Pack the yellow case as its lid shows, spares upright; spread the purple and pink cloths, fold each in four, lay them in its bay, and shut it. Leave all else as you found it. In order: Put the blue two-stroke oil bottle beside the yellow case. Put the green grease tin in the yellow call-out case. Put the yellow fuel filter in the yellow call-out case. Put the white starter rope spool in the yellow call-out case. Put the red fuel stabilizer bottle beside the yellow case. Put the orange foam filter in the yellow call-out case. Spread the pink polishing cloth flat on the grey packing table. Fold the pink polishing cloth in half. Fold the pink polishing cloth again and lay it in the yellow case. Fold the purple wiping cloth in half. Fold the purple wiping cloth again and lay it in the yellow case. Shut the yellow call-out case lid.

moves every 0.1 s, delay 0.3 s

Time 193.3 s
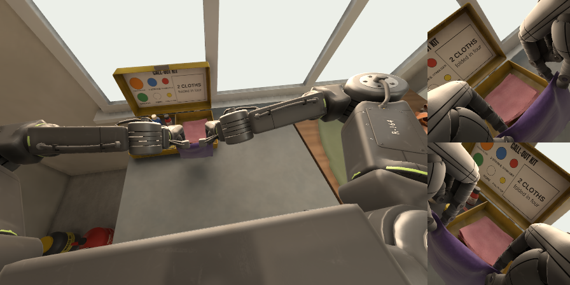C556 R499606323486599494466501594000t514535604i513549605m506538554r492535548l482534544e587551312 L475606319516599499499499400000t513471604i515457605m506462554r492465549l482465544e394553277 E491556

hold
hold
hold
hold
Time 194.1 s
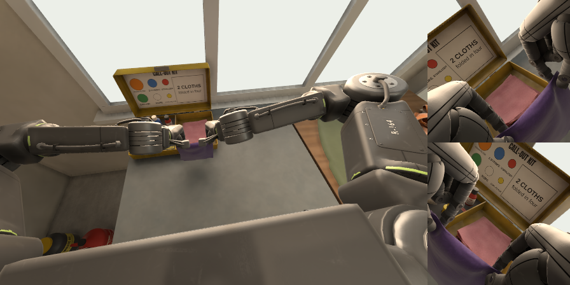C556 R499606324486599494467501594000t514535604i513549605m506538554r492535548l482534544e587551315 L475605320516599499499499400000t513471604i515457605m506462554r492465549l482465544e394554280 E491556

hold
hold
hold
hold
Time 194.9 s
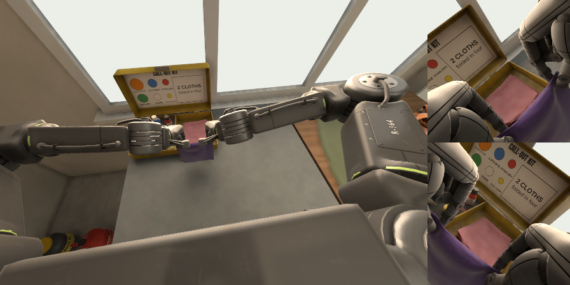C556 R499606324486599494467501595000t514535604i513549605m506538554r492535548l482534544e587551315 L475605320516599499499500400000t513471604i515457605m506462554r492465549l482465544e394554281 E491556

hold
hold
hold
hold
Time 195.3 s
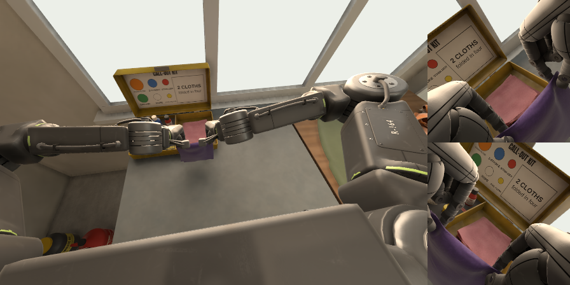C556 R499606324486599494467501595000t514535604i513549605m506538554r492535548l482534544e587551315 L475605320516599499499500400000t513471604i515457605m506462554r492465549l482465544e394554281 E491556

R500500501 L500500501
R499504510502500501500e497493501 L499505511502500500500
R497508522504500501500e496493502 L498509523504501501500
R496511534506500501500e495497502 L496512535505501501500
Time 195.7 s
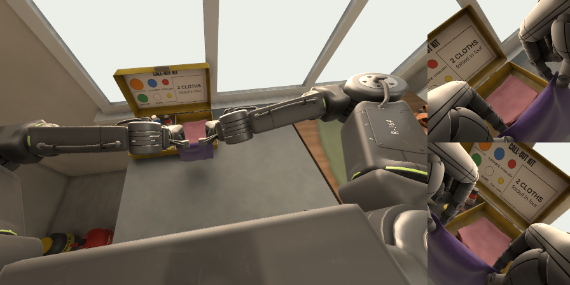C556 R499606324486599494467501595000t514535604i513549605m506538554r492535548l482534544e587551315 L475605320516599499499500400000t513471604i515457605m506462554r492465549l482465544e394554281 E491556

R495512542505500501500 L495513542505501501500
R495514544504500501500 L494515544505500500500
R494517543503500501500 L494517543504500500500
R494519540 L494519540
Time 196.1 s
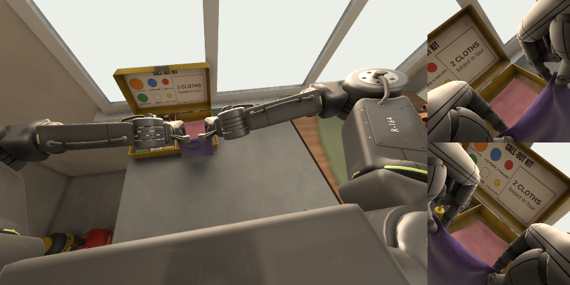C556 R497608333485599499467496594000t514535604i513549605m506538554r492535548l482534544e586549316 L475608329515599503498503400000t513471604i515457605m506462554r492465549l482465544e395555282 E491556

R494521538502500500500 L494520539502500500500e511508509
R495522536502500500500 L494523536502500500500e513508510
R495523535503500500500 L494523535
R496524533503500501500 L495524532503500501500
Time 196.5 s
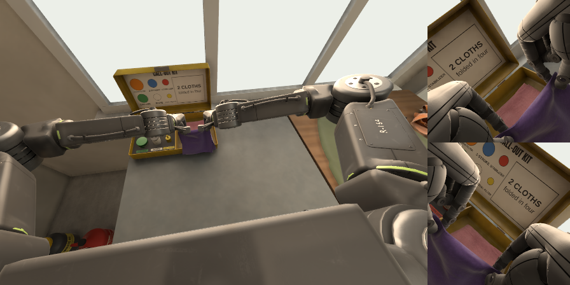C556 R495615347484599501467494594000t514535604i513549605m506538554r492535548l482534544e584553317 L472615344515599506498507400000t513471604i515457605m506462554r492465549l482465544e398558284 E491556

R496525530503500501500 L495524530504500501500
R496525527504500501500 L496525527505500501500
R496525524505500501500 L496524525505500500500
R496523523505500501500 L497523523505500500500
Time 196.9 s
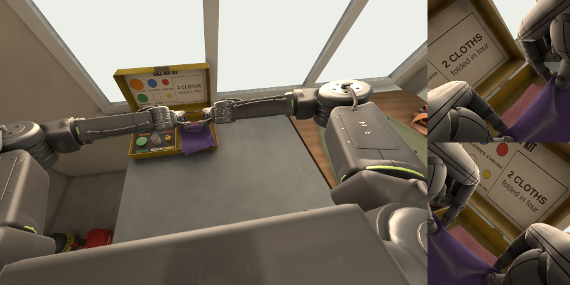C556 R493623360484599504467491594000t514535604i513549605m506538554r492535548l482534544e579557318 L470623356514599508498508400000t513471604i515457605m506462554r492465549l482465544e402561287 E491556

R497521522505501501500 L497521522505500501500
R497518521505501501500 L497519522505500501500
R498517520505500501500 L497517520505500501500e515511506
R497514519505500501500 L497514519505500501500e514510505
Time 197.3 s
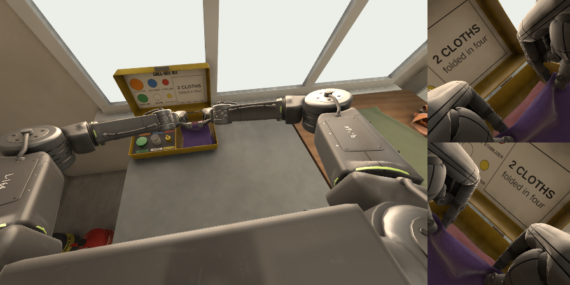C556 R492632369483598508467487593000t514535604i513549605m506538554r492535548l482534544e574563318 L469631365514598513497513401000t513471604i515457605m506462554r492465549l482465544e407567289 E491556

R498512516504500500500 L498511516505500500500e513508505
R498507510503500500500 L499507510e509507503
R500503504502500500500
hold
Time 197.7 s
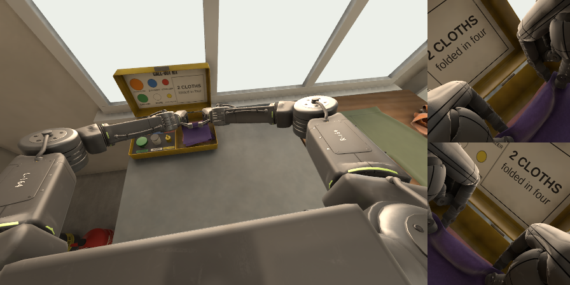C556 R491637376482598513467481593000t514535604i513549605m506538554r492535548l482534544e570568318 L468637372513598518497518402000t513471604i515457605m506462554r492465549l482465544e411571291 E491556

hold
R500499499
hold
hold
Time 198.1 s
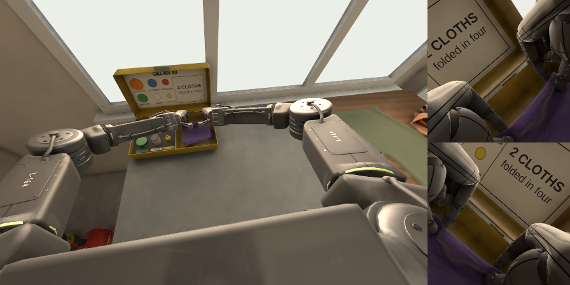C556 R490639378482597515467480592000t514535604i513549605m506538554r492535548l482534544e568570318 L468639375513597520497521402000t513471604i515457605m506462554r492465549l482465544e413572291 E491556

R500498499t500506498 L500498499
R500497499t500501499i501497499m500500501r500500501l500500501 L500497499t500497499i500502499m500501501r500500501l500500501
Rt499492500i500504500m500500502 Lt500504500i499492500m500501505r500500503l501502502
Rt499486500i499509500m499500505r500500504l500499504 Lt499508500i498486500m500501507r500501503l500501504
Rt499486501i499509501m499499504r500499503l500499503 Lt499509501i498485500r500502503l500501503
Rm500500502 Li499491500r500502503
Rt500496500m500500502r500500502l500500501 L500499499t500503500m500500501l500500501
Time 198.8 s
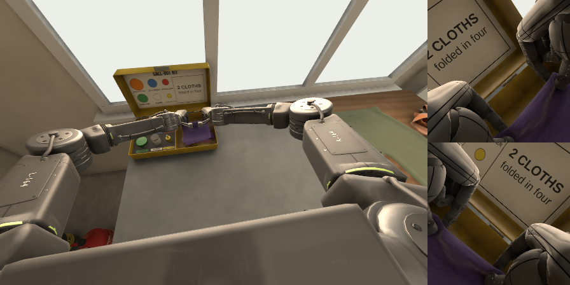C556 R490638378482597515467479592000t514533604i514550605m506537555r492535549l482534545e568570318 L467638375513597520497521402000t513472604i514455605m506463556r492465550l482466545e413572291 E491556

Rr500500502l500500501 Ll500500501
Rm500500502l500500501 Lr500499501l500500501
Rm500500502r500499502l501500502 Lr500499502l500500502
R502492498t500495500i500504500 L500492497t500506500i500494500
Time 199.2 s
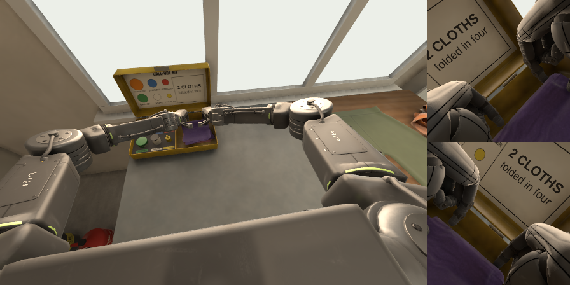C556 R490638378482597515467479592015t513520605i513558606m505537560r492535553l482533548e568570318 L467638375513597520497521402015t512480604i513441605m506464562r492467554l482467548e413572291 E491556

R504481495t500490500i500510500e508486502 L499479494t500511500i500489500
R508467492t500485500i500515500e515477503 L498463492500499501500t500516500i500484500
R512457488t500483500i500517500e521471502 L497451490t500517500i500483500
R519454484499498499500t500483500i500517499 L494443490499498501500t500518500i500486500
R527457478498496497500t500484499i500515498 L491438493499497502500t500514499i500487499
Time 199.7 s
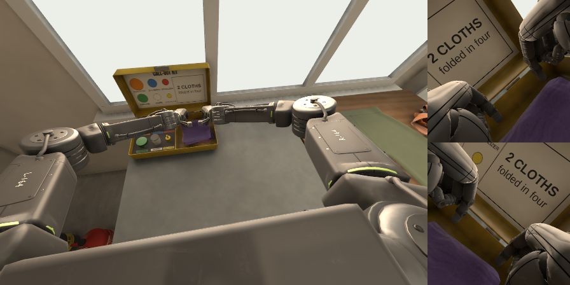C556 R491635377482597515467479592025t513513604i513566606m505537562r492534555l482533550e569568318 L467634374513597520497521402027t512488604i513433605m506464562r492467556l482467550e412571291 E491556

R537464473497494496500 L488435496499495503500e489462499
R544472469496493494500 L485434500499493504500e493460500
R549478466495492494500 L483433502498492505500e495460500
R551481465495491493500e530482485 L482433503498492505500e498462499
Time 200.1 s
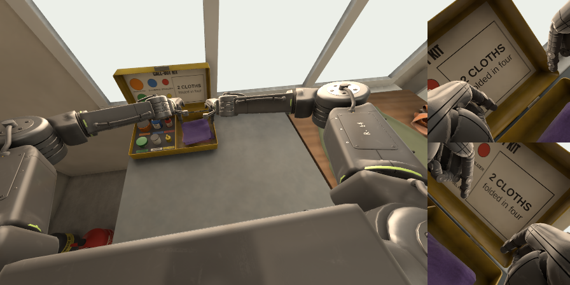C556 R498620372484598514465481592058t512492604i513587604m505537562r492534555l482533550e579558318 L465615371511597520500520402058t512509604i513413604m506464562r492466556l482467550e406561290 E491556

R551482464495491493500e545477470 L481434506497492505500e501465500
R551481464495491493500 L480435511497493504500e506466502
R550482465495491494500 L479441521497493504500e513470506
R548483467495492494500 L479449532496494503500
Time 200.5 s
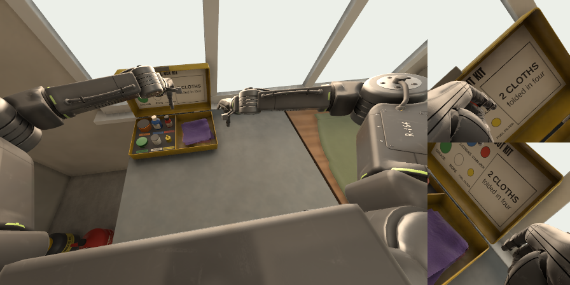C556 R514612361490599509456488589061t512490603i513589604m505537562r492534555l482533550e595549311 L458593372504598519508519402059t512510603i513413605m506464562r492466556l482467550e403547289 E491556

R541486471495493494500 L479462543495496502500
R531489478496495495500 L480475552494498501500
R520493485497496497500 L482492552495499500500
R510496492 L485510545496500500500
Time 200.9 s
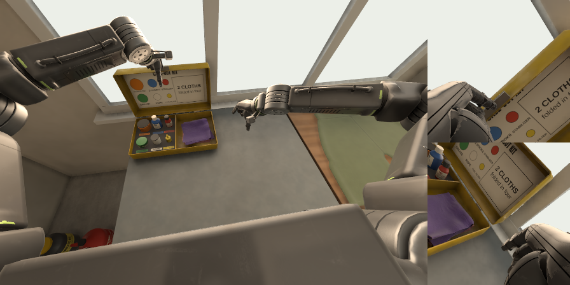C556 R532606350496600503446495584061t512489603i513589604m505537562r492534555l482533550e610543299 L451573380498599514515515402059t512510603i513413605m506464562r492466556l482467550e406536291 E491556

L489524531498500500500
L493533517499500500500
L496534506
L497532500
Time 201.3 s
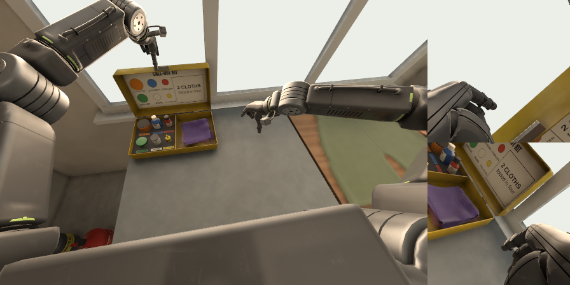C556 R538604345499600500443500582061t512489603i513589604m505537562r492534555l482533550e616542291 L445571397499600507516507401059t512510603i513413605m506464562r492466556l482467550e421536299 E491556

L499524497
hold
hold
hold
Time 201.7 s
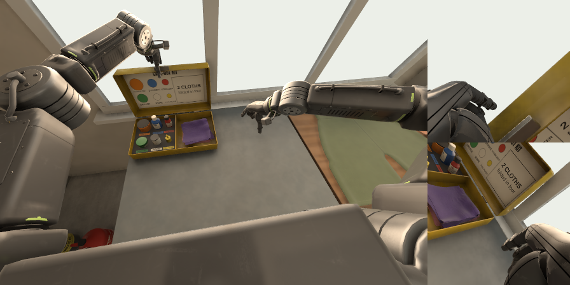C556 R539604345499600500443500582061t512489603i513589604m505537562r492534555l482533550e617542291 L444582400499600506516506401059t512510603i513413605m506464562r492466556l482467550e426542301 E491556

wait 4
R499499499 L498499498
hold
hold
hold
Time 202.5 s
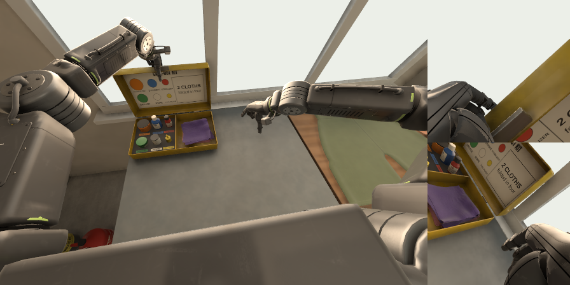C556 R539604345500600500443500582061t512489603i513589604m505537562r492534555l482533550e616542291 L444584400498600507516507401059t512510603i513413605m506464562r492466556l482467550e425544301 E491556

hold
L501498489503500500500e485496494
L503496479507500501500e469492487
L504495466511500501500
L505496455514500502500i500499500
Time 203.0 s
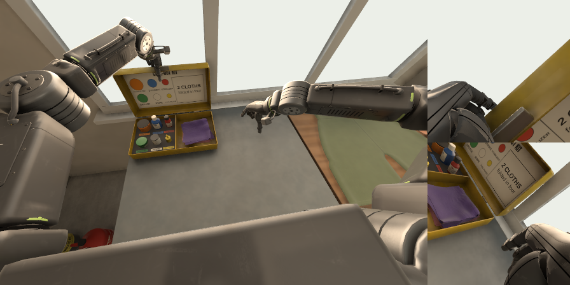C556 R539604345500600500443500582061t512489603i513589604m505537562r492534555l482533550e616541291 L444584400498600507516507401059t512510603i513413605m506464562r492466556l482467550e425544301 E491556

L507499446517500502500
L508502441519500502500r499500499
L509508439520500502500e460512469
L509513439520500502500e468517473
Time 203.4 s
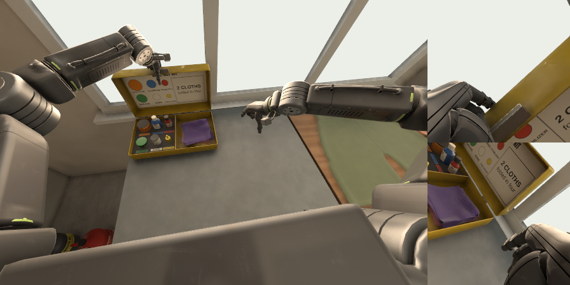C556 R539604345499600500443500582061t512489603i513589604m505537562r492534555l482533550e617542290 L445583391496598518516518403060t512510603i513410604m506464562r492466556l482467550e411541294 E491556

Re498498502 L509519441520500503500i500504502e475522476
L508525442519501503500i500505502e482529480
L508531445519500503500i500506502e487534484
L508535449519501502500e492541485
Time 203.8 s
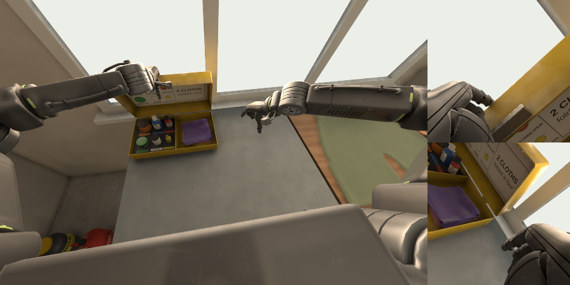C556 R539604345499600500443500582061t512489603i513589604m505537562r492534555l482533550e616542291 L448584372493591541515541410062t512510603i513408603m506464562r491466555l482467550e397545284 E491556

L508536458517500502500i500505502r501500500e495565478
L505534466515500502500e498575470
L503533470514499502500i500499500e501573465
L501536471515499503500e505561465
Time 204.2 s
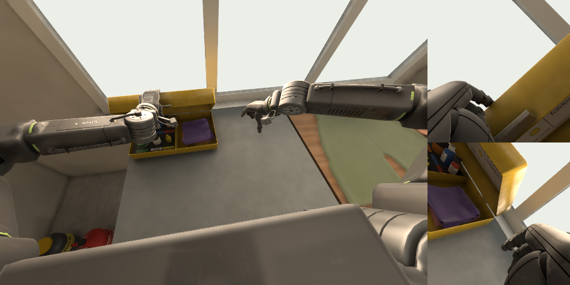C556 R539604346499600500443500582061t512489603i513589604m505537562r492534555l482533550e616541292 L451592354490579561512562422060t512510603i513411604m506464562r491466555l482467550e391555278 E491556

L502539471515499503500i500498499e509553467
L503540475515500503500e511547468
L503538479514500502500e513542470
L502534484512500502500t501500500i500497499e513535474
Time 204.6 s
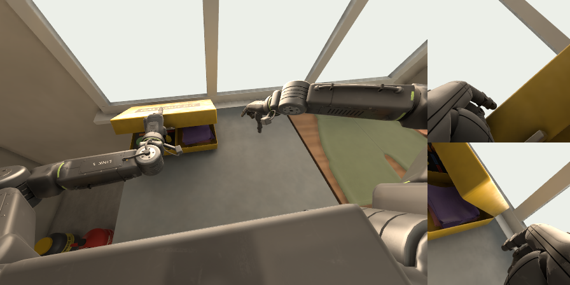C556 R539604345500600500443500582061t512489603i513589604m505537562r492534555l482533550e616541291 L453604344489566574511575434060t512510603i513412604m506464562r492466555l482467550e391578267 E491556

L501529488510500502500e513528479
L501523491508500502500e511521484
L501518493506500501500e510516488
L501513495505500500500t500498501e508512491
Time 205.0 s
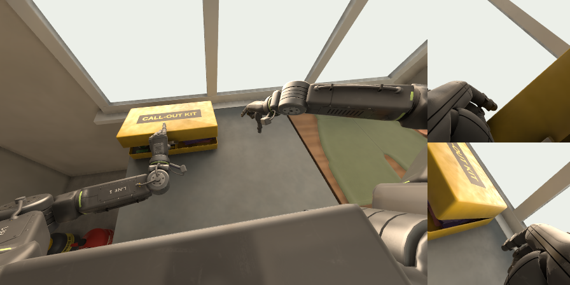C556 R539604346500600500443500582061t512489603i513589604m505537562r492534555l482533550e616541291 L454616337487553584509585448060t512511603i513414605m506464562r492466555l482467550e395593257 E491556

L500510496e506510492
L500507497502500501500e505508493
L500505498502500501500t500497501e504507493
L500503498e504506494
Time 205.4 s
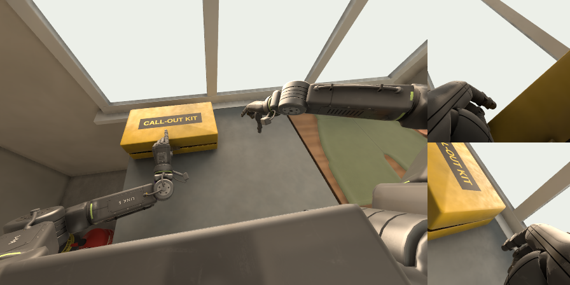C556 R539604346500600500443500582061t512489603i513589604m505537562r492534555l482533550e616541292 L455623334486546588508589455062t513512603i513412604m506464562r492466555l482467550e399600252 E491556

L500503499502500500500t500497501e504506493
L500503498e504506493
L500503498e504506493
L500503498501500500500e504506493
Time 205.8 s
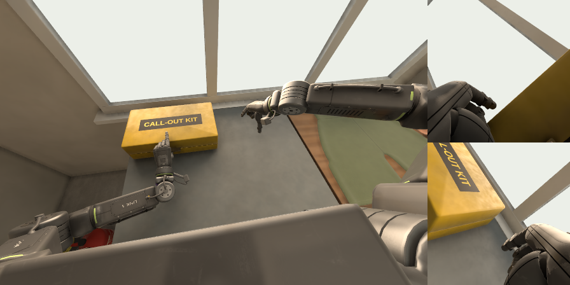C556 R539604346500600500443500582061t512489603i513589604m505537562r492534555l482533550e616541292 L455625334486543589507590457061t513511603i513412604m506464562r492466555l482467550e400602249 E491556

L499503499e504506494
L499503499501500500500t499500500e505506494
L500502499501500500500t500501500e504505494
L500501499
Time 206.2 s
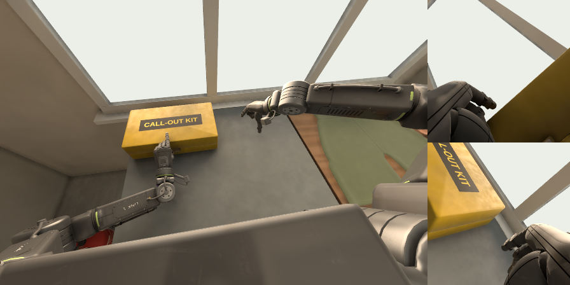C556 R539604346500600500443500582061t512489603i513589604m505537562r492534555l482533550e616541292 L455627334486542590507591458059t513510604i513412604m506464562r492466555l482467550e401604247 E491556

hold
Lt500501500
hold
hold
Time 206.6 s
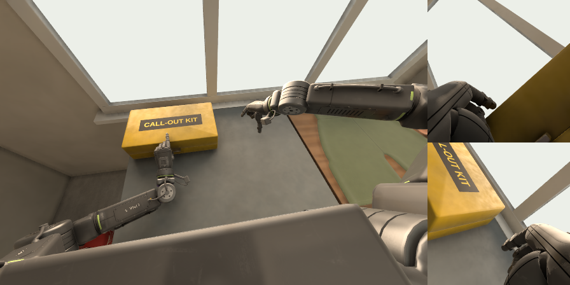C556 R539604346500600500443500582061t512489603i513589604m505537562r492534555l482533550e616541292 L455627334486541590507591459059t513510604i513412604m506464562r492466555l482467550e403606245 E491556

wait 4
L500499490501502500500e497500491
L499497480501505500500e492498480
L497495470500509500500e486494469
L494492466499512501500e478485468
L488490467497514501500
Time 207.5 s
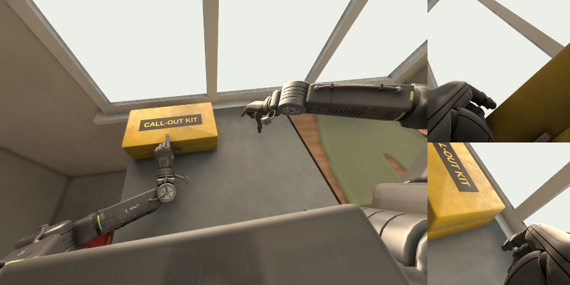C556 R539604346500600500443500582061t512489603i513589604m505537562r492534555l482533550e616541291 L455627333486541590506591459060t513511603i513412604m506464562r492466555l482467550e403606244 E491556

L482487471496516501500
L477485475494518501500
L474484477494519501500
L473484477493519502500
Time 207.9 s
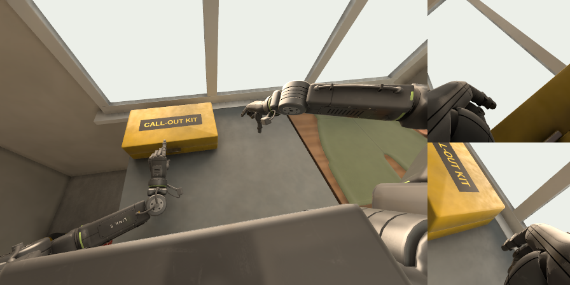C556 R539604346499600500443500582061t512489603i513589604m505537562r492534555l482533550e616541292 L453625323497542591501591458060t513511603i513412604m506464562r492466555l482467550e396601234 E491556

L473484477493519502500
L474484478493519502500
L476485480494517501500
L481487484495514501500
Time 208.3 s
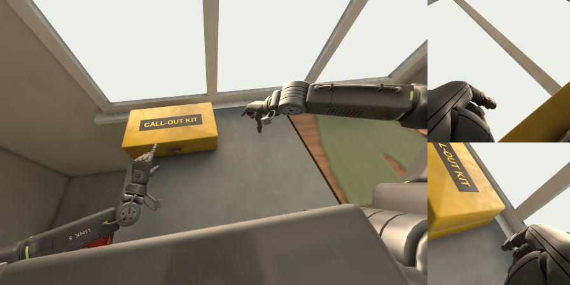C556 R539604346500600500443500582061t512489603i513589604m505537562r492534555l482533550e616541292 L446620314516549586490587452060t513511603i513412604m506464562r492466555l482467550e382583228 E491556

L486491488496510500500
L492495493498506500500
hold
hold
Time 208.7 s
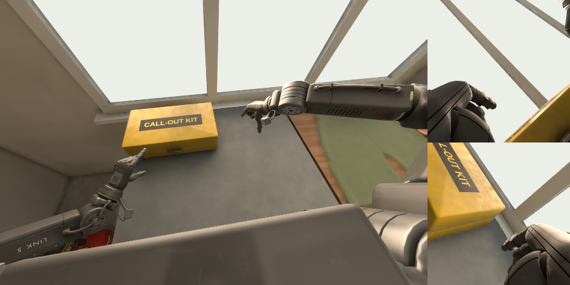C556 R539604346500600500443500582061t512489603i513589604m505537562r492534555l482533550e616541292 L438616307532556577478583449060t513511603i513412604m506464562r492466555l482467550e376563223 E491556

L500499499
hold
hold
hold
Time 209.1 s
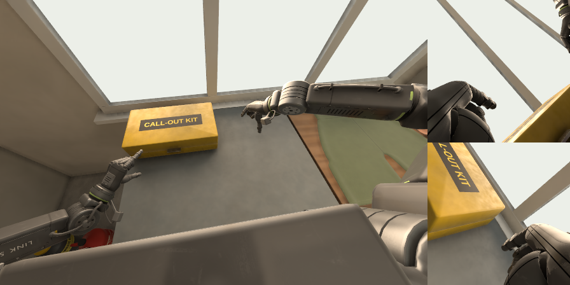C556 R539604346500600500443500582061t512489603i513589604m505537562r492534555l482533550e616541292 L436614305536557574475582448060t513511603i513412604m506464562r492466555l482467550e375559222 E491556

hold
L501500499
hold
hold
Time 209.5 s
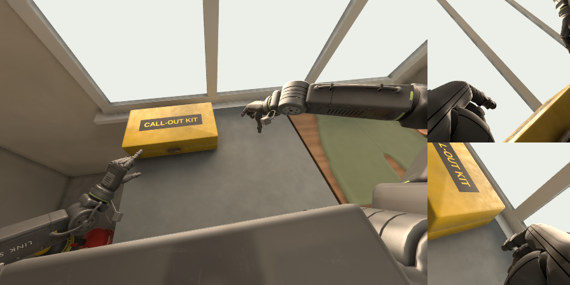C556 R539604346500600500443500582061t512489603i513589604m505537562r492534555l482533550e616541292 L436614305536557574475582449060t513511603i513412604m506464562r492466555l482467550e375559222 E491556

hold
hold
hold
hold
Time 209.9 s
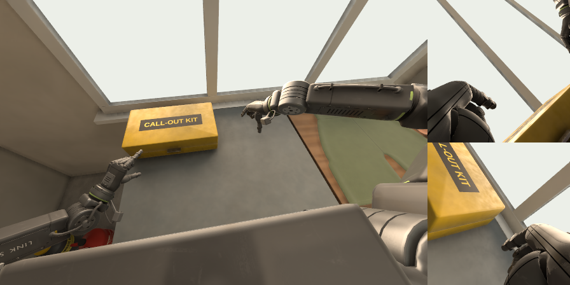C556 R539604346500600500443500582061t512489603i513589604m505537562r492534555l482533550e616541292 L436614305536557574475582449060t513511603i513412604m506464562r492466555l482467550e375559222 E491556

done
